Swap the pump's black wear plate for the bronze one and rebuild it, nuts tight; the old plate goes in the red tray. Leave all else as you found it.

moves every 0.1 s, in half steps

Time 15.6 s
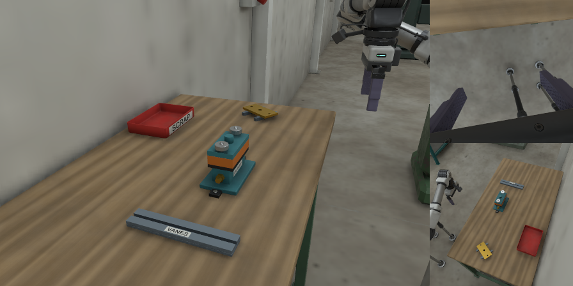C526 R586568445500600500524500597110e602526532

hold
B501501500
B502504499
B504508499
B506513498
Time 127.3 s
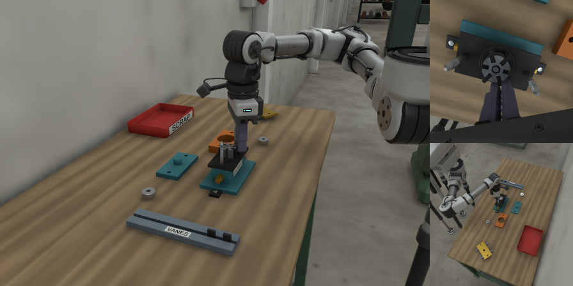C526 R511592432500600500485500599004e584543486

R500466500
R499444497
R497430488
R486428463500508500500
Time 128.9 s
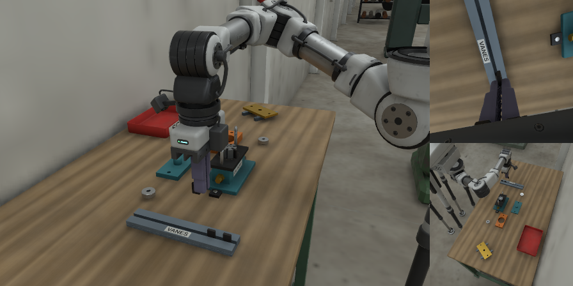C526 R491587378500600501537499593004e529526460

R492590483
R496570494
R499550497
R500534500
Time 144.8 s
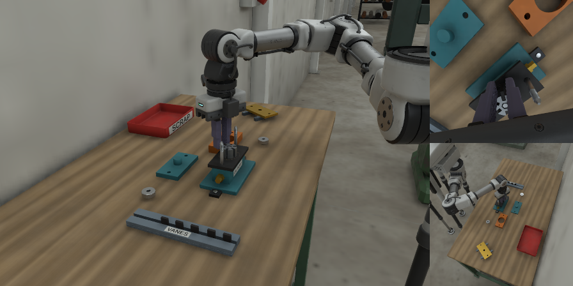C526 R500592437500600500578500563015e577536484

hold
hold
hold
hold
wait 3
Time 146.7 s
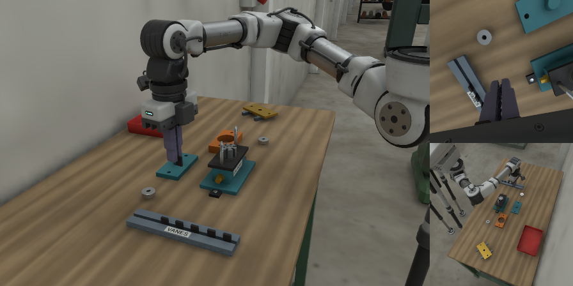C526 R474584402500600500552499586004e539530469

R435528410499470502500
R440542418500472500500
R455564438500482500500
R472578464
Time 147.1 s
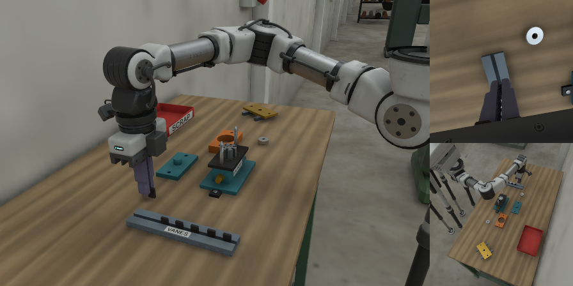C526 R464594387501600501537499593004e523535458

R489570486
R497552497
R500536500
R500528500
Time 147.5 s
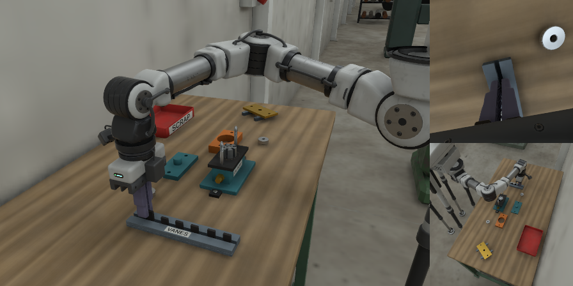C526 R463604386500600500537500593004e520541457

R500516500
R500506500
hold
hold
R500502500500500500511
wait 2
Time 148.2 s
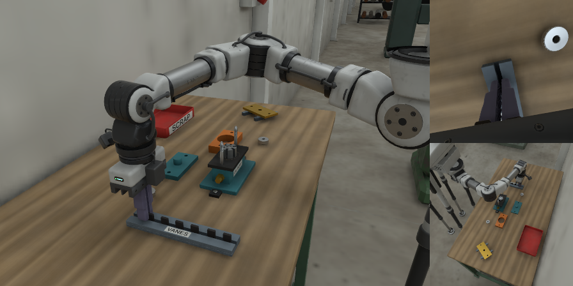C526 R463605386500600500537500593004e520541457

hold
hold
hold
R502488501500500500533
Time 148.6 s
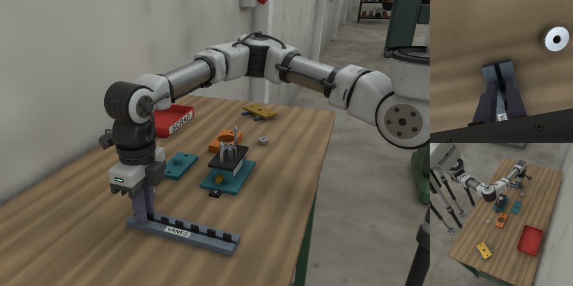C526 R463605386500600500537500593015e520542457

R502468501
R503440503
R508418508
R518406519
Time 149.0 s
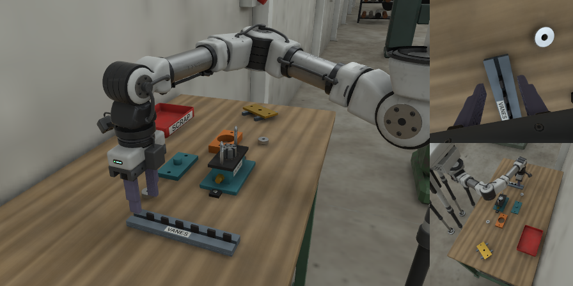C526 R464595387500600500537500593048e522536457

R531408534
R541424545500518500500
R544446548500550500500e560456533
R547468552500576500500e569458537
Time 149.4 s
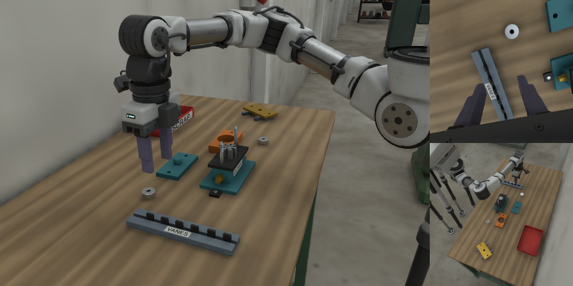C526 R471579395500600500551500586048e531528463

R553482559500588500500e574466540
R563490570498590499500e578498550
R571496577499588497500e589508555
R573500581499584497500e601500549
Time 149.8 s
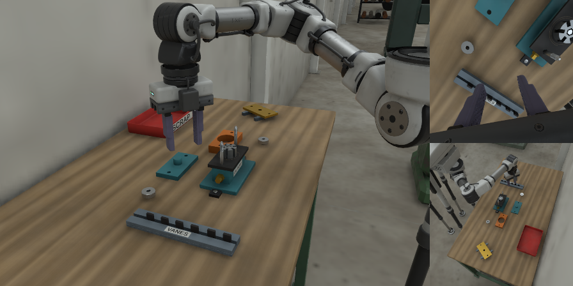C526 R483577409500600500591500541048e548525472

R575500582501582498500e612484539
R571502576500584500500e610494534
R562504567500586500500e591512527
R550522555501572498500e573522524
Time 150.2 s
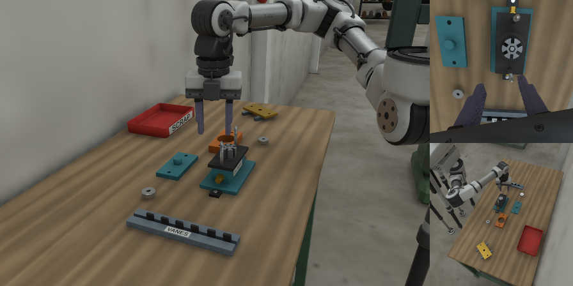C526 R497577424499600500599501483048e569524479

R542548549501544498500e559530520
R530564535501518498500
R516564518
R505554504
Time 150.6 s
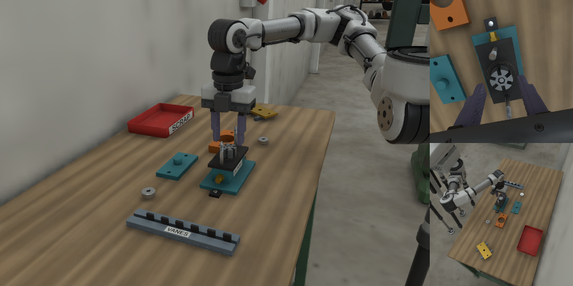C526 R504588431500600500593500464048e578530483

R500542500
R500526500500500500460
R500512500500500500460
R500502500500500500460
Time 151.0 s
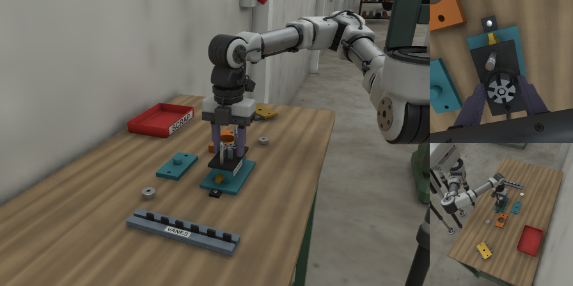C526 R504594431500600500593500464048e578533484

hold
R500500500500500500460
R500500500500500500490
R500500500500500500490
R500500500500500500490
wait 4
R500486500
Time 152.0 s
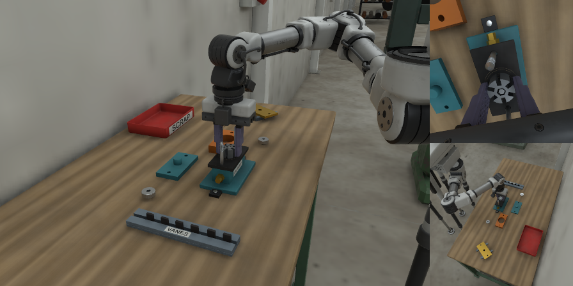C526 R504594431500600500593500464035e578533484

R500470500
R500458500
R501454498
R500440489
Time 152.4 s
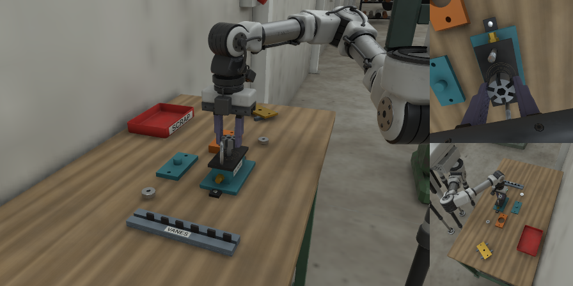C526 R504587431500600500593500464035e579530483

R502430475
R502438442
R504460412
R506488393500498500500e424496484
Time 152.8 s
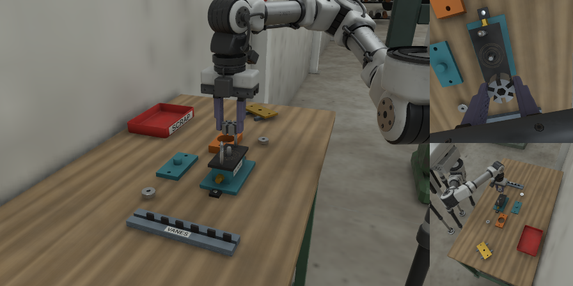C526 R504575421500600500593500464035e573522479

R508512390e413510483
R505536395
R504552403e410516475
R504574423e415546484
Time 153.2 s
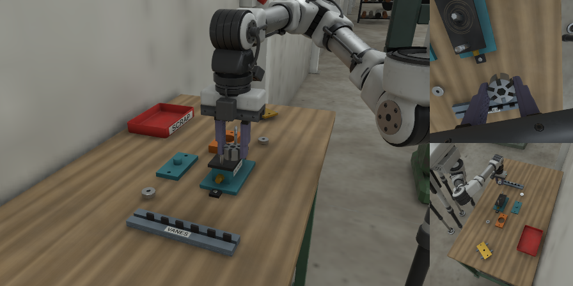C526 R506581399500600501593500464035e555524475

R503592444e431552489
R500598470e455544493
R502592486
R501570498
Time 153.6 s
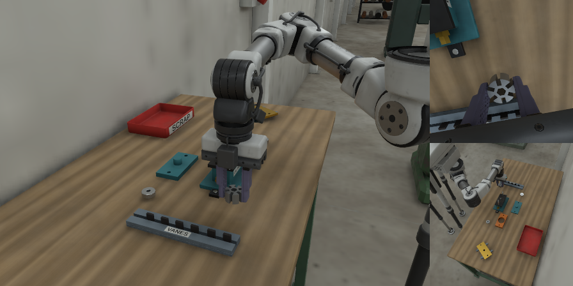C526 R506600391500600500593500464035e544533473

R500550500
R500534500
R500526500
R499514502
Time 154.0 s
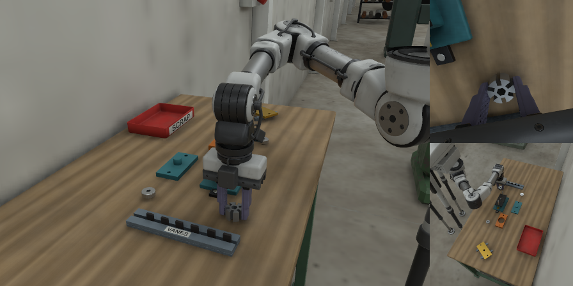C526 R506608391500600500593500464035e543537474

hold
hold
R500504500500500500513
hold
hold
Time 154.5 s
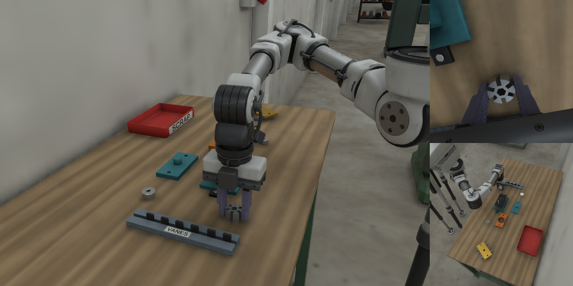C526 R506608391500600500593500464043e543537474

hold
R500488500
R500466500
R500452500
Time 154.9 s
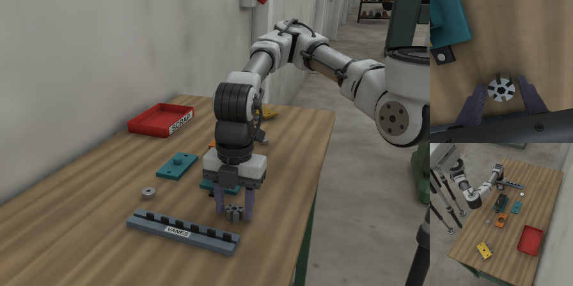C526 R506606391500600500593500464048e543536474

R500452500
R500466500
R500484500
hold
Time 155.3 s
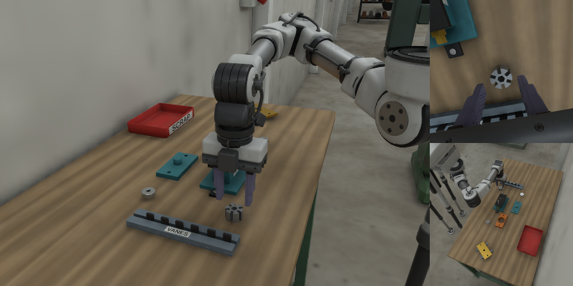C526 R506599391500600500593500464048e545533473

hold
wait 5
R501502498 B501500500
R506502496 B504499500
R512500492 B507498500
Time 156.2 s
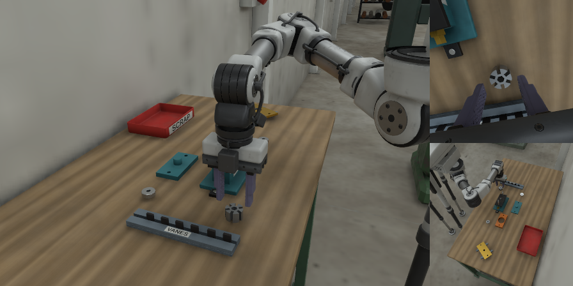C526 R506599391500600500593500464048e544533474

R516500489 B510498500
R519500487 B512498500
R519500487 B512498500
R515500491 B510498500
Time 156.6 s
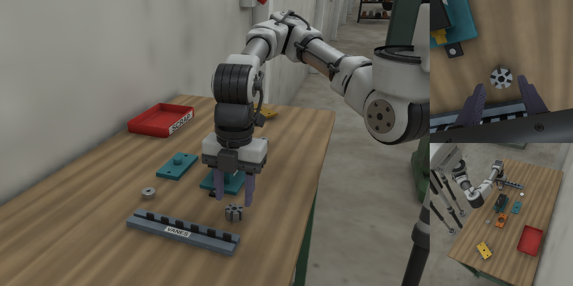C526 R506599391500600500593500464048e539532475

R509500495 B506499500
hold
hold
hold
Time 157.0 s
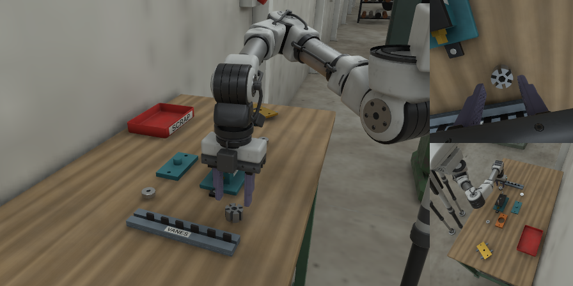C526 R506599391500600500593500464048e538532476

R500500500
hold
hold
R500478500500500500524
R499452502
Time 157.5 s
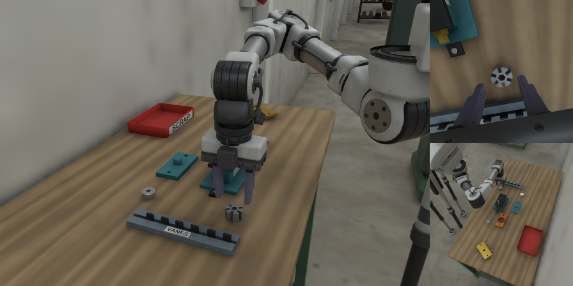C526 R506596391500600500593500464048e538531476

R500422509
R500406520
R499408546
R497422571
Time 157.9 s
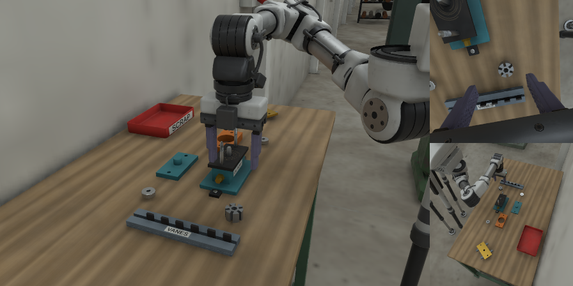C526 R505579398500600500593500464072e545526477

R496448597
R495476609
R495506614
R493530609
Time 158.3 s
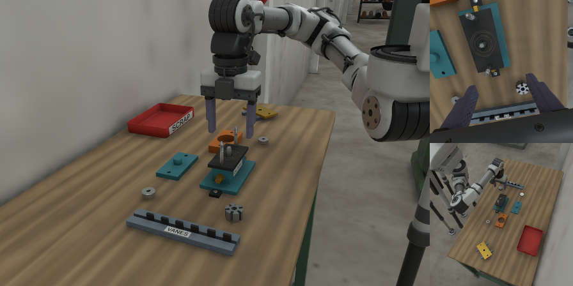C526 R504575419500600500593500464072e562531485

R496560588
R497580565
R498582539
R498570519
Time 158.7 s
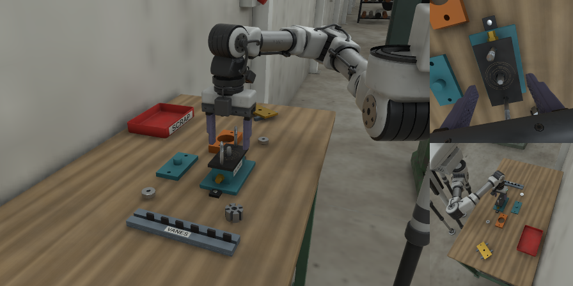C526 R504590431500600500593500464072e572542489

R500552504
R500538500
R500520500
hold
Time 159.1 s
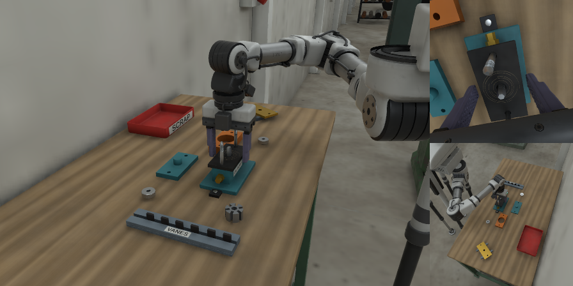C526 R504597431500600500593500464072e573547489

hold
R500500500500502500460
R500500500500502500460
R500500500500500500460
R500498500500500500460
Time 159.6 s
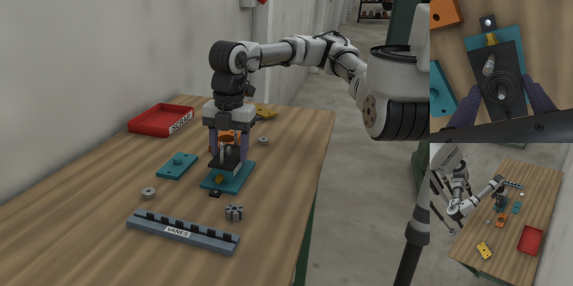C526 R504597431500600500593500464060e573547489

R500500500500500500490
R500500500500500500490
R500500500500500500490
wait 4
R500482500
R500462500
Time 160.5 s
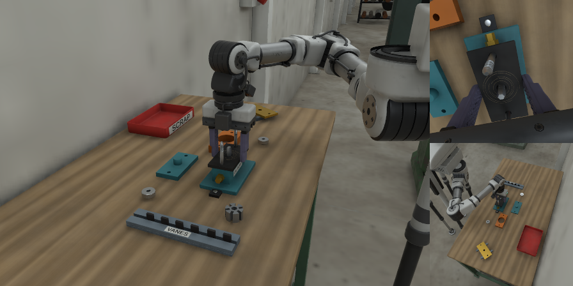C526 R504596431500600500593500464060e573546489

R500438500
R500422500
R498416499e505436489
R495418506e511428485
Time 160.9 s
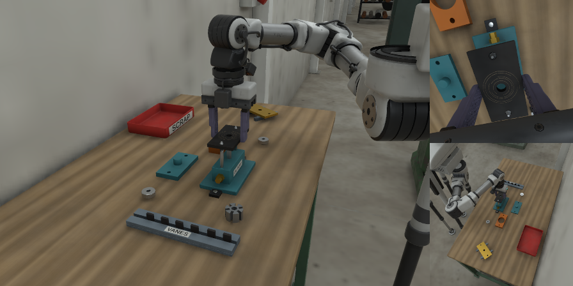C526 R504582431500600500593500464060e573538488

R476432533e508448488
R456448564
R440472585
R435490591e488492497
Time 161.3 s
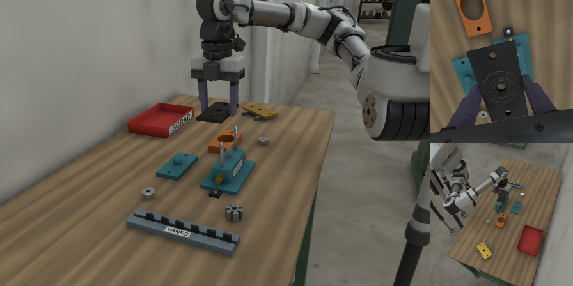C526 R496571442500600500593500464060e573531487

R433498595e488478492
R432498599e479484493
R432498599e469502497
R432500599e458510496
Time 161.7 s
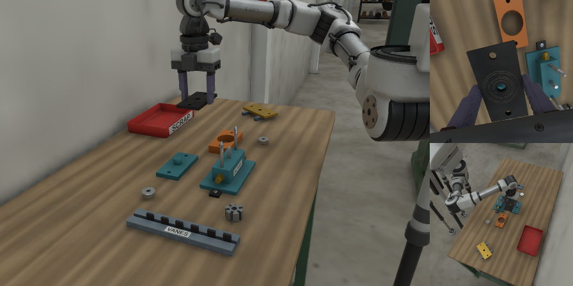C526 R483571461501600500593499463060e569530486

R431500596e452510494
R431498596e448506490
R433498597e442506487
R433500597501498503500e435506484
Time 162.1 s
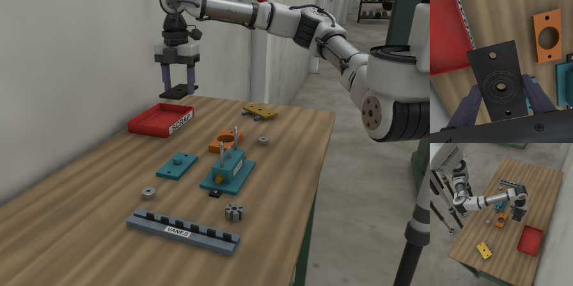C526 R469571481501600500593499463060e558531484

R433508597
R434520593
R440544585
R449568571
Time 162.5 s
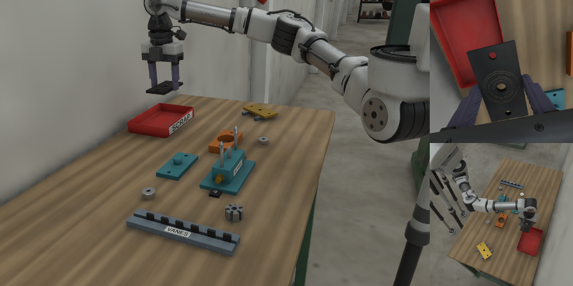C526 R456576500500600499593500464060e543535479

R462584551
R478590530
R490576513
R496554505
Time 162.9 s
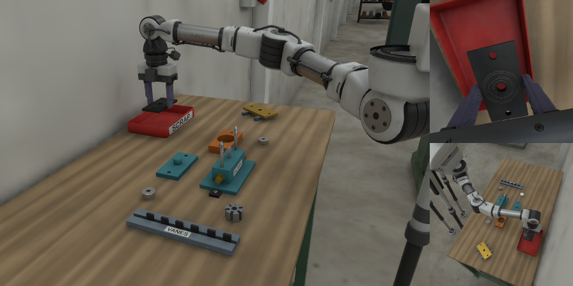C526 R451593507500600500593500464060e537543478

R497526501
hold
R501498498
hold
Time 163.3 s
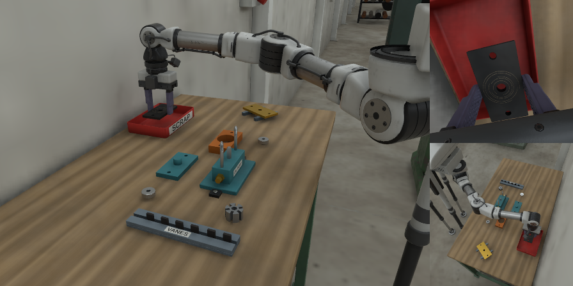C526 R451596507500600500593500464060e537545478

hold
R493506506500502500500
R486518511
R486532511
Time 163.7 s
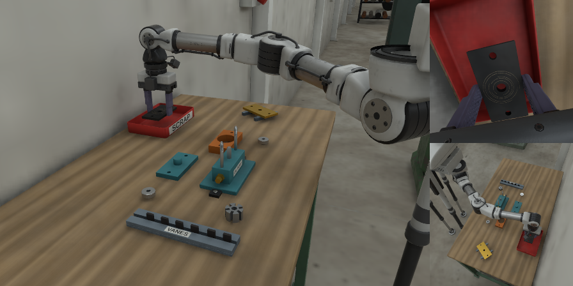C526 R449598508500600500593500464060e535546477

R492538508
R499534502
R502526501
R502518501
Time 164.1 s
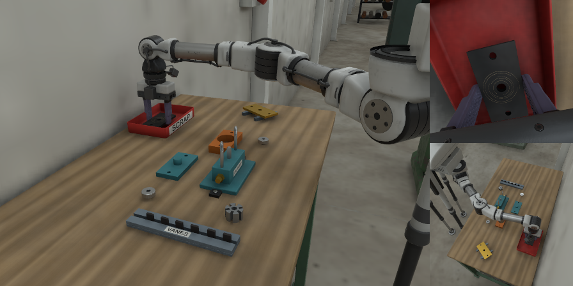C526 R448606509500600500593500464060e533550477

R500516500
hold
R501502498
hold
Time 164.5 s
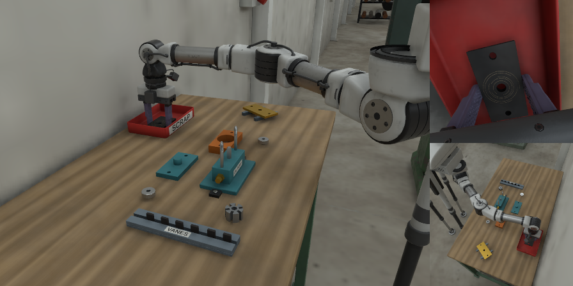C526 R448608509500600500593500464060e534551477

hold
R500496500
R500498500
R500500500
hold
R500502500
hold
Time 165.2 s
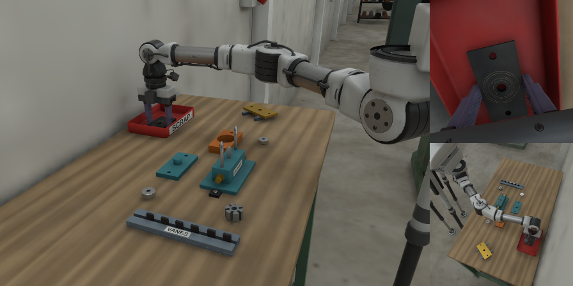C526 R448608509500600500593500464060e533551477

hold
R500504500500500500512
hold
hold
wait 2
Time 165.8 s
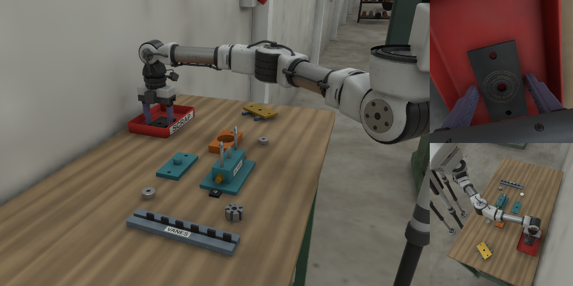C526 R448608509500600500593500464072e533551477

hold
R500492500
R500470500
R502438501499500502506
